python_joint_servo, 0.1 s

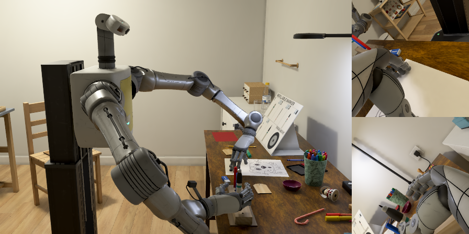R joints 40 70 -92 104 -92 -53 -111, 523 -190 111, 33 94 5, 94 -33 0, 54, tips 13 16 134, 25 86 135, 6 86 136, -11 86 131. L joints 72 53 -106 63 -33 69 54, 596 258 13, -1 -2 -100, 56 83 -3, 104, tips 9 11 132, 25 -112 135, 7 -113 135, -11 -113 131. Torso joints 673. Base. Camera 367 -1307 622, -4 97 -23, 100 4 -1
right.servo_j([0.694, 1.216, -1.610, 1.815, -1.609, -0.917, -1.931])
right.gripper.move(0.054)
right.move_thumb(0.013, 0.016, 0.134)
right.move_index(0.025, 0.086, 0.135)
right.move_middle(0.006, 0.086, 0.136)
right.move_ring(-0.011, 0.086, 0.131)
left.servo_j([1.249, 0.926, -1.848, 1.099, -0.574, 1.207, 0.951])
left.gripper.move(0.104)
left.move_thumb(0.009, 0.011, 0.132)
left.move_index(0.025, -0.112, 0.135)
left.move_middle(0.007, -0.113, 0.135)
left.move_ring(-0.011, -0.113, 0.131)
torso.move(0.673)
base.move(0.000, 0.000, 0.000)

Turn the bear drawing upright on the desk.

right.servo_j([0.695, 1.216, -1.610, 1.816, -1.608, -0.915, -1.932])
right.move_index(0.025, 0.085, 0.136)
left.servo_j([1.249, 0.930, -1.859, 1.133, -0.605, 1.199, 0.937])
left.move_thumb(0.009, 0.008, 0.133)
left.move_middle(0.007, -0.112, 0.136)
